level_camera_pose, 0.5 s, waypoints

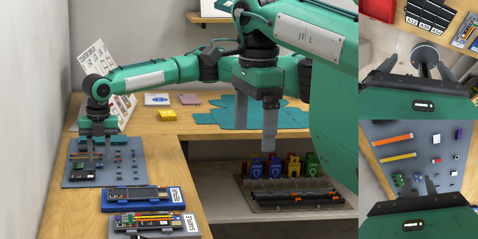R -225 609 1630, 0 100 1, 99 0 12, 36. L 133 317 974, 0 100 0, -28 0 96, 110. Camera 649, 0 29 96, 100 -1 0
R444652657500600501599500512036 L533579493500600500472500596110

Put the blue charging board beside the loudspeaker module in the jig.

R444656657500600500599500512036
